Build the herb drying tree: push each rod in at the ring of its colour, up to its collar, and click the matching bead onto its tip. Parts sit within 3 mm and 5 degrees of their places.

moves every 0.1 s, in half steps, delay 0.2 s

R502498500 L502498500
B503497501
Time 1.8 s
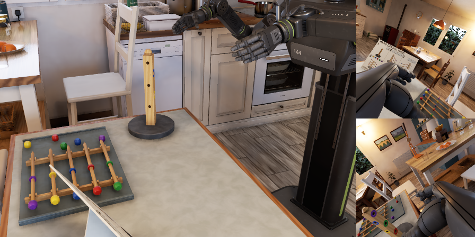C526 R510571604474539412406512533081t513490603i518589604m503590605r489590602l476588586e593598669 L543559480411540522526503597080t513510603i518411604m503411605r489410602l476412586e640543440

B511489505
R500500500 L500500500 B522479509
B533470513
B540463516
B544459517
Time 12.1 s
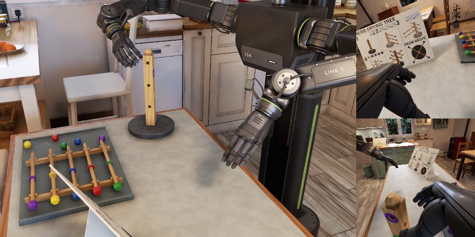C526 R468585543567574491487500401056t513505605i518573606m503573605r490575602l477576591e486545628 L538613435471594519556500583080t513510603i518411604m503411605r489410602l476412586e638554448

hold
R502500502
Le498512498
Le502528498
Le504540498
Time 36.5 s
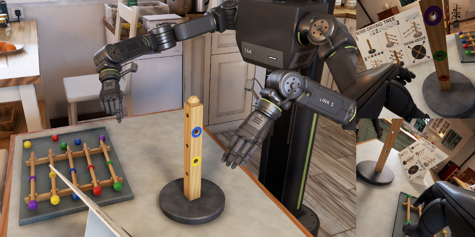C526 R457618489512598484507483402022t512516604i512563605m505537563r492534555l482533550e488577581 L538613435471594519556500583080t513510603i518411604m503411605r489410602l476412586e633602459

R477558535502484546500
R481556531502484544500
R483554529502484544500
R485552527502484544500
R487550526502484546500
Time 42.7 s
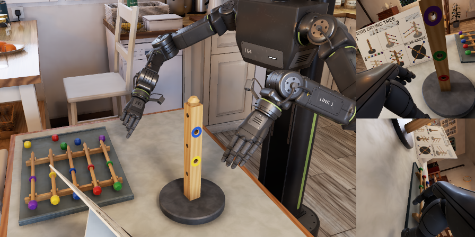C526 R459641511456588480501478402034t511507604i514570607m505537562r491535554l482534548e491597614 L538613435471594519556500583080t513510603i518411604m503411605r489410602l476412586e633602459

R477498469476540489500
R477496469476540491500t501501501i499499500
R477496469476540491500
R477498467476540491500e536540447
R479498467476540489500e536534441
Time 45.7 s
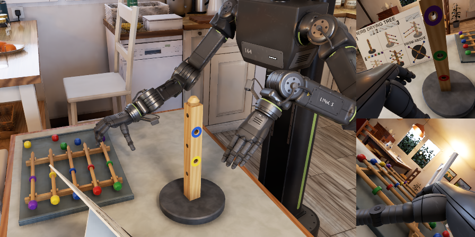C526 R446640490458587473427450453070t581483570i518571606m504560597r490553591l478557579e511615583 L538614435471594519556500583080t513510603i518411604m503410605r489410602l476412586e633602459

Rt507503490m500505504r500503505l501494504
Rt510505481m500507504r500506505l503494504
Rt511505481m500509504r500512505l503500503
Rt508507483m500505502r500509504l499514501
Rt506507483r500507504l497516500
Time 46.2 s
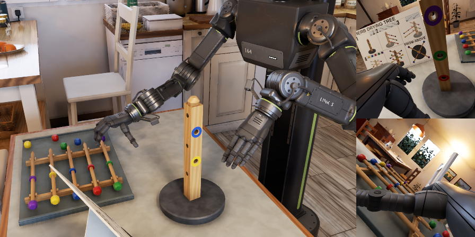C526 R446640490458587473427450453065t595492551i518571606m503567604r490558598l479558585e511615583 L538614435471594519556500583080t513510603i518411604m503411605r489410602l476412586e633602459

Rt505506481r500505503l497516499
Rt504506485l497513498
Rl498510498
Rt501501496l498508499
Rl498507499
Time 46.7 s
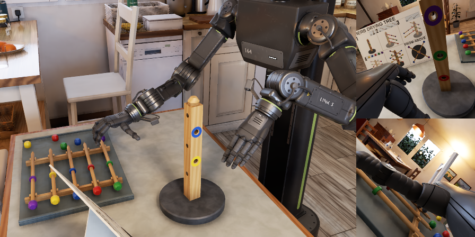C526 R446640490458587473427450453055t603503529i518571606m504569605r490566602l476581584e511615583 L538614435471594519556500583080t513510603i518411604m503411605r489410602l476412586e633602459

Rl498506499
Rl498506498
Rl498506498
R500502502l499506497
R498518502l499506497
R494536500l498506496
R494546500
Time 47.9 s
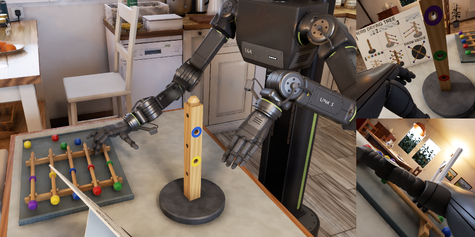C526 R444650490458587473427450453053t603505529i518571606m504569605r490566602l471599577e513616580 L538614435471594519556500583080t513510603i518411604m503410605r489410602l476412586e633602459

R513502515
R515500517
R515498515
R513498515
R510498512i500498500r499499500
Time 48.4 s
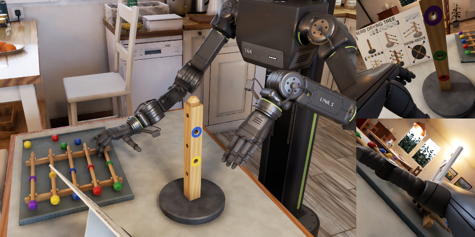C526 R447651492458587473427450453054t603504528i518571606m504569605r490566602l471599577e515618583 L538614435471594519556500583080t513510603i518411604m503410605r489410602l476412586e633602459

Ri500495500r499498499
Ri500493499r499497499
Ri500491499r499496499
Ri500492499
Ri500495500r499499501
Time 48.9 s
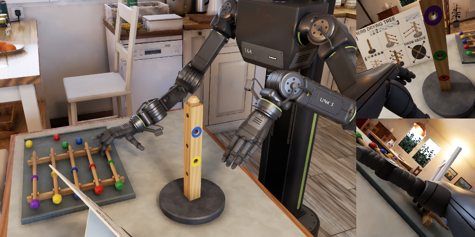C526 R448651493458587473427450453053t603504528i518570605m504569605r489565602l471599577e515619585 L538614435471594519556500583080t513510603i518411604m503411605r489410602l476412586e633602459

Ri500499501r500502501
Ri500504501r500504502
R502500504i500507501r501506501
R506500508i500509500r502506500
R512498512r501503499
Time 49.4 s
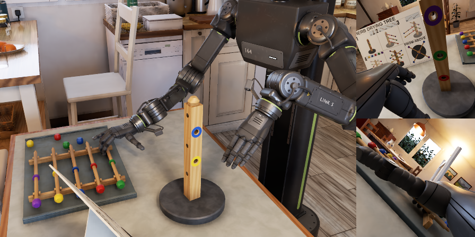C526 R448651493458587473427450453054t603504528i517571606m504569605r489567603l471599577e515619585 L538614435471594519556500583080t513510603i518411604m503411605r489410602l476412586e633602459

R519498521i500499500r500498499
R527498529i500495500r499496500
R534500541i500489500r498493499e508520548
R542500548r498491499e512522556
R546500552r498490498e516522561
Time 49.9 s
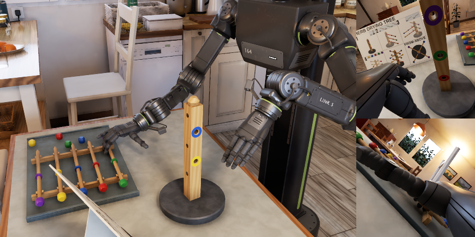C526 R452651497458587473427450453056t603504528i517575605m504569605r490568602l471599577e517622591 L538614434471594519556500583080t513510603i518411604m503410605r489410602l476412586e633602459

R548502554r499492499e520522559
R550502552r499495500
R550502552r500500501
R552502548r501505501
R554500546r503509501
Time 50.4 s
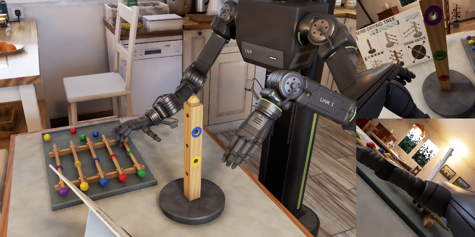C526 R463651508458586473428450453053t603503528i517569605m504569605r488561602l471599577e521627604 L538614435471594519556500583080t513510603i518411604m503411605r489410602l476412586e633602459

R559500540r504511500
R563500536r502505500
R565500530r499498499e531510535
R567500529r498495500e531508533
R567500527r498495500
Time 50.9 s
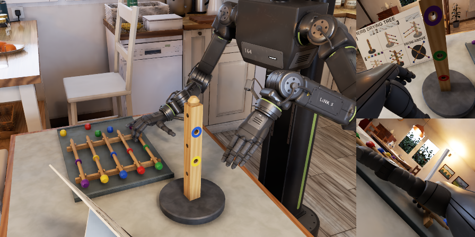C526 R475651516458587473427450453054t603503528i518571605m504569605r491571602l471599577e528630614 L538613435471594519556500583080t513510603i518411604m503411605r489410602l476412586e633602459

R567500527
R565500526
R565500526
R565500524
R567500525
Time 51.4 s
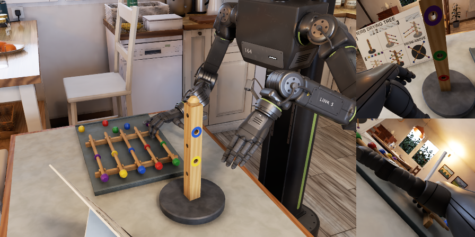C526 R489651522458587473427450453054t603503528i517571605m504569605r489566602l471599577e536632620 L538614435471594519556500583080t513510603i518411604m503410605r489410602l476412586e633602459

R565500524e533504525
R565500526e531502527
R559500524
R551500520
R539500516
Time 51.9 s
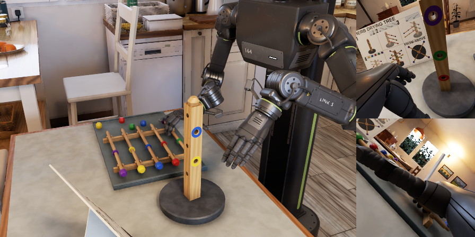C526 R503651527458587473427450453054t603503528i517571605m504569605r489566602l471599577e544633626 L538614435471594519556500583080t513510603i518411604m503411605r489410602l476412586e633602459

R530500511
R514500505
R502500498
R494492494
R494480494
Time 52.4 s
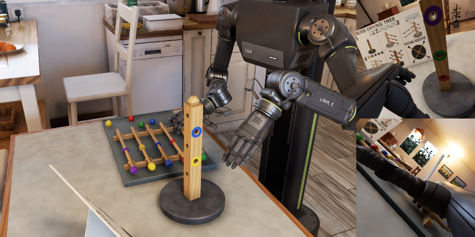C526 R509651529458587473427450453054t603503528i517570605m504569605r489566602l471599577e548633628 L538613435471594519556500583080t513510603i518411604m503411605r489410602l476412586e633602459

R496462494
R498444496
R492430490e503506470
R485426483e516512455
R485446483e520510459
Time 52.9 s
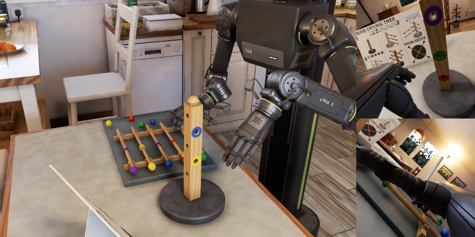C526 R508643527458587473427450453053t603503528i517567605m504569605r489566602l471599577e547634624 L538613435471594519556500583080t513510603i518411604m503411605r489410602l476412586e633602459

hold
R498490500
hold
hold
hold
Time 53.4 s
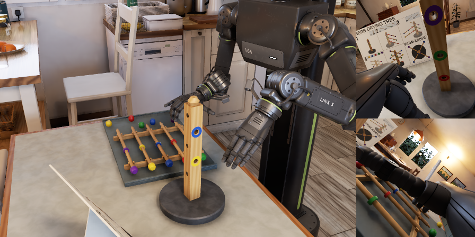C526 R506636525458587473427450453053t603503528i517567605m504569605r489566602l471599577e549635619 L538613435471594519556500583080t513510603i518411604m503411605r489410602l476412586e633602459

hold
R500500502
R500502502
hold
R500500502
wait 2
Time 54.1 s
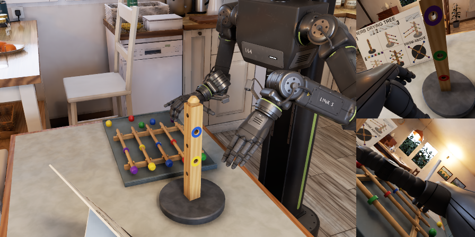C526 R505636525458587473427450453053t603503528i517567605m504569605r489566602l471599577e549635619 L538614435471594519556500583080t513510603i518411604m503410605r489410602l476412586e633602459

Lt500490501i500502500m500511500r500508501l500508504
Lt500483501i500510502m500521500r500518502l499512505
Li501521504m499518502r499521502l496519507
Li502522502m500520497r498521500l497519505
Li501522500m500519496r499521498l499520503
Li500521498m501519495r501520496l503518500
Li498521495m500515496r502519494l505518498
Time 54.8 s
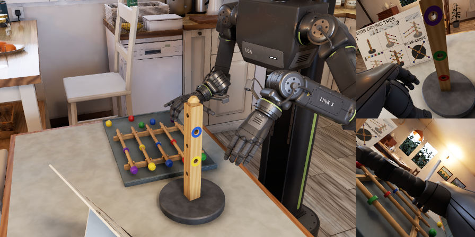C526 R505636525458587473427450453053t603503528i517567605m504569605r489566602l471599577e549635619 L538614435471594519556500583043t513494604i519436607m503439604r488438603l473436594e633602459

Li498520493m501514495r502518492l506515497
Li499515493m501514495r502517490l505512496
Li499511493m501511496r502514490l503507496
Lr501509491l502504497
Lr501505492l501504497
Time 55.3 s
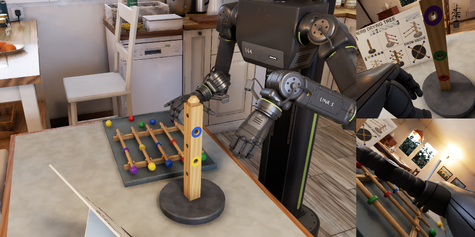C526 R505636525458587473427450453053t603503528i517567605m504569605r489566602l471599577e549635619 L538614435471594519556500583018t513493604i517463599m505461597r491466591l480459590e633602459

Li500501499l501504496
Ll501503496
Ll502502496
L500498504l502503496
L502496506l502502496
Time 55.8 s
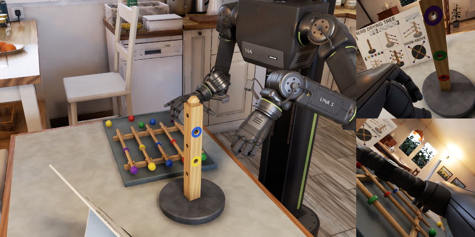C526 R505636525458587473427450453053t603503528i517567605m504569605r489566602l471599577e549635619 L538614435471594519556500583015t513493604i517468595m505463596r492471583l482464584e633602459

hold
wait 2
Rl500501499 L500498502
Rt501510505i501508500m500503501r500501500
Rt496534517i502522497m500517501r500510500
Rt479560528i503540487m500538497r498529498l498502498
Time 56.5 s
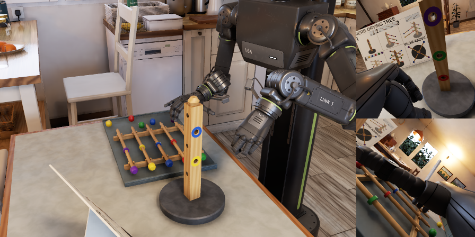C526 R505636525458587473427450453053t603503528i517567605m504569605r489566602l471599577e549635619 L538613435471594519556500583015t513493604i517468595m505463596r492471583l481467580e633602459

Rt453570529i504539482m500550484r497544489l497502498
Rt449555520i503529483m500542480r497539485l497503496
Rr497529481l497503496
Ri501508493m500509491
Rt490505501m500503497r499506494
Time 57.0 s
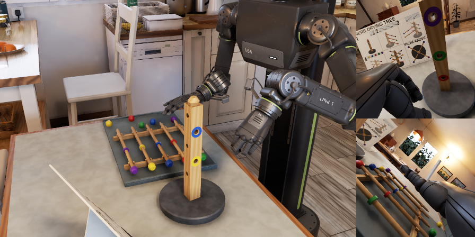C526 R505636525458587473427450453027t563580561i522614588m503623591r486611592l468601574e549635619 L538613435471594519556500583015t513493604i517468595m505463596r492471583l481467580e633602459

R500494498500498500500i500502497r500502497 L498500508498502500500
R505474476500484500500m500501499 L484510541494508502500e506490494
R510450450500468500500r500501499 L467522579488516506500e508480488
R513432430502456500500t499500500i500499500 L452530604486524507500e500482488
R513424420502452500500i500503496l500501499 L444534612484526509500e480504499
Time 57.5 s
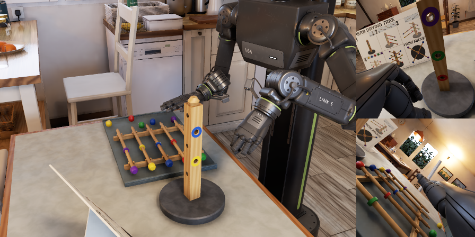C526 R506634522459587471430450449024t547587562i522618585m503629586r485622582l466602573e546635617 L537614438471594518558502582015t513493604i517468595m505463596r492471583l481467580e634600459

R513420414502452500500 L436536610486528509500
R513418410502450500500r500501499l500501498 L428534605484528509500
R512418404504450498500l500501498e399452408 L420534597484528509500
R512416398504450498500e386430406 L414534591484526509500
R510416394506452496500i500499500r500501499l500501498e376406405 L407534585486526509500
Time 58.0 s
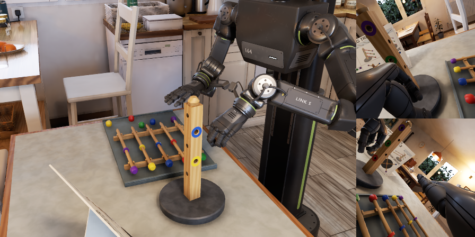C526 R509618503471587461452452427024t546587562i522618585m503629585r485622581l466603572e528630600 L523622461469594512572515568015t513493604i517468595m505463596r492471583l481467580e625606461

R508416390508454496500i501502497e377382407 L403532578486526509500
R506418388508458496500e387362410 L399530572484524509500e412536547
R504420386510460496500e407352410 L395530566484524509500
R500422384510464494500e446362404 L392530558486522507500
R498424382512466494500 L390530552486522507500
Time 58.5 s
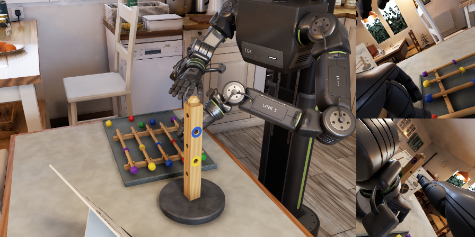C526 R512601479487591460479458412024t546587562i522618585m503629585r485623580l467602573e503605578 L502630478465593507582527550015t513493604i517468595m505463596r492471583l481467580e606614470

R499428378514468493500 L386530546486522507500
R500434382514472495500e528376393 L392528542488522510500
R501452418508482496500e523404427 L425518527492514508500
Rm501500500 L463506513
L492500504498502502500
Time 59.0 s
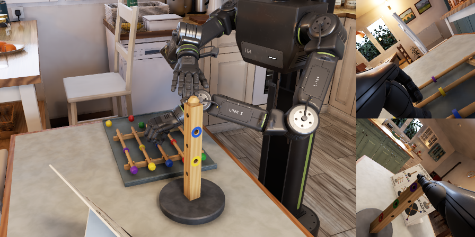C526 R512586453500595469500469405024t546587562i523618585m502629585r485623580l467602573e504578556 L477637488461592504588536532015t513493604i517468595m505463596r492471583l481467580e587614479

hold
R500498502i500499500
Ri500502497
L500498500
Ri500504495
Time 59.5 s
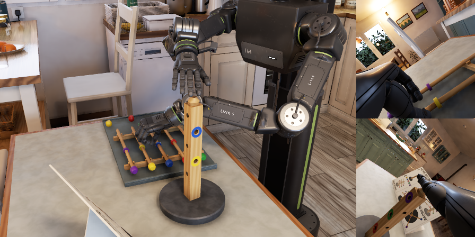C526 R512584450500595469502469405023t546587562i522617586m504629586r485623580l467602573e504576555 L474637489460591504588537530015t513493604i517468595m505463596r492471583l481467580e586614479

hold
R504498504
Rl500501499
hold
hold
R500512502i500499500l500501498e496498504 L492514502
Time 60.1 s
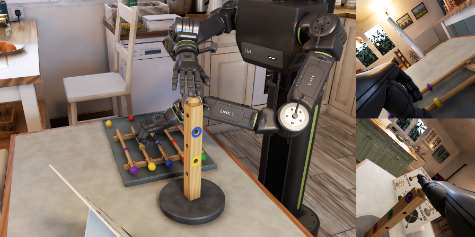C526 R512584450500595469502469405024t546587562i522618584m504629586r485623580l467603572e504576555 L474637489460591504588537530015t513493604i517468595m505463596r492471583l481467580e586614479

R500528502i500502497e492498508 L486530503
R498536502e494504510 L484538503
R500536504i500504495l499501499 L488534506
R500532502 L494524506
R500534502 L500516504
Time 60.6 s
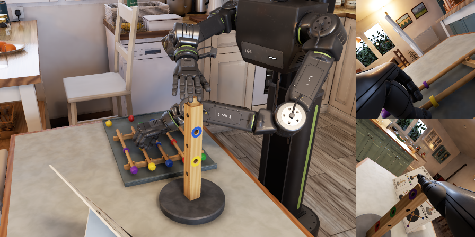C526 R512589450500595468502468405026t546587562i523620582m503631583r485623580l467603573e503577557 L472642489460591504588538530015t513493604i517468595m505463596r492471583l481467580e584614482

R498528500i498499500m501496506l500501498 L502508502
Ri497497503m502493509
Ri497497503m503491512 Li500498501
R498518500i497496503m503492511l500501499 Li500497501
Ri496496504m503492510 Li500496502
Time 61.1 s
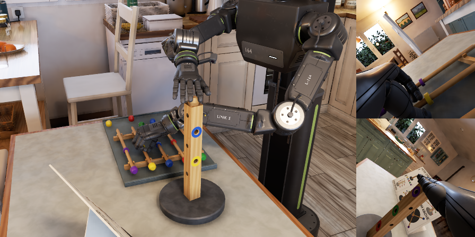C526 R512591450500594465502465406030t546587562i525624577m502635576r485623580l467603572e503579558 L472644490459591504588538530015t513493604i517468595m505463596r492471583l481467580e584615483

Ri496495504m504492511l500501499
Ri495496503m504490514l500501498
Ri495495505m504488516 L500500498i500497502
Ri495494506m504487517 L500502498i500498502
Ri494494507m504485518l500501499 Li500499501
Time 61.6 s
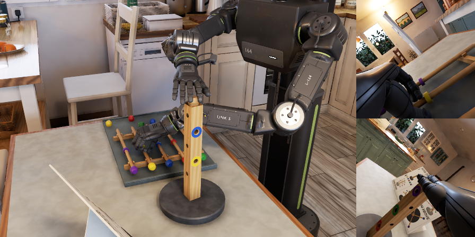C526 R512591450500594465502465406031t546587562i525624575m502637574r485623580l467603572e503579558 L472645490460591504588537530016t513493604i517466596m505463597r492471583l481467580e584615483

Ri494494508m504484519l500501499 Li500500501
Ri494494508m505484519 Li500501499
Ri493494508m505483519l499501498 Li500502499
Rm505482519 Li500502498
Ri493493508m505481520
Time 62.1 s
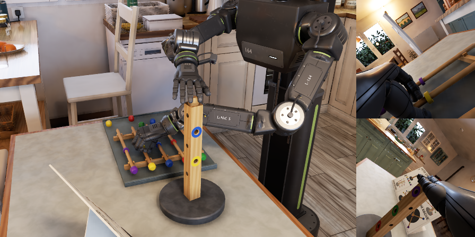C526 R512591450500594465502465406029t546587562i524623577m502634578r485623580l467604571e503579558 L472645490460591504588538530015t513493604i517467596m505463597r492471583l481467580e584615483

Rm506481520l500501499 Lt498492501
Ri492493508m506481520l500501499 Li500500499
Rm506480520 Lt499491500i500499500
Ri492493508m506479521l500501498 Lt501490500i500499501
Ri492492509m507478521 Lt501490500i500498502
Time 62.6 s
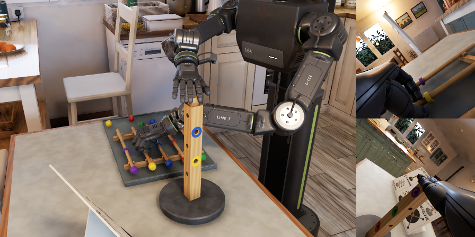C526 R512591450500594465502465406028t546587562i524622579m502633580r485623580l466604571e503579558 L472645490460591504588537530008t511486605i517467595m505463596r492471583l481467580e584615483

Rm507477522 Li500499501
Ri491491509m507477522l500501499 Lt501492499i500500501
Ri491491509m507476522l500501499 Lt501490499
Ri491491509m508475522 Lt501488498i500502499
Ri491491509m508475522l500501498 Lt501488498i500503498
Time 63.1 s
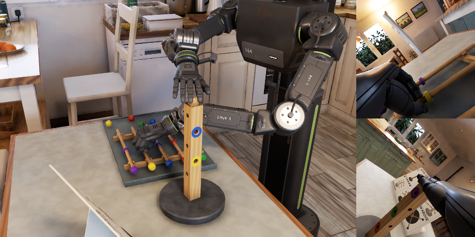C526 R512590450500593464502464407027t546587562i523621581m502632581r485623580l467603572e503579558 L472645490460591504588538530005t512482606i517466597m505463597r492471583l481467580e584615483

Rm508474522 Lt501486497
hold
Rm509474522l500501499
Rl499501499
Ri490492507 L498492500
Rl499501498 L498480500
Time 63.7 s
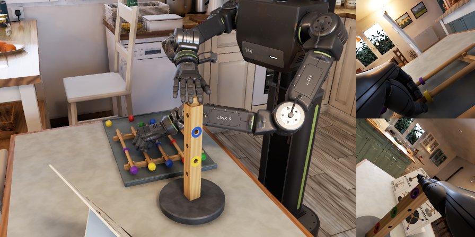C526 R512590450500593464502464407026t546587562i523621582m502631583r485623580l467603572e503579558 L472645490460591504588537530004t512481606i517466596m505463596r492471583l481467580e584615483

Rl500501499 L504458496
Rm510474521 L512436492
L537436477500502498500t502493499i500502499
L572458457502506496500t503490499m499503498
Ri489492507m510474521 L600486440502508494500t504489499m499504497e593484425
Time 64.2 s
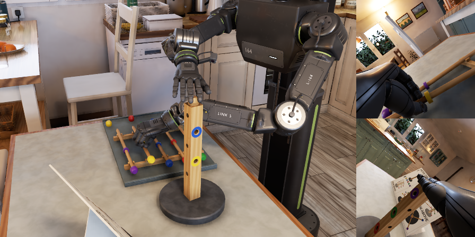C526 R512590450500593464503464407026t546587562i523620581m502631583r485623580l466604571e503579558 L473637489460591504588538530004t511480605i517465597m505463597r492471583l481467580e586613479

L615502432502510494500t504488498m499504496
L619508430502510494500t504486497m499502498
L619510430502510494500
Rm511474521 L619510428504510494500
L619510428504510494500t500491498m500501500
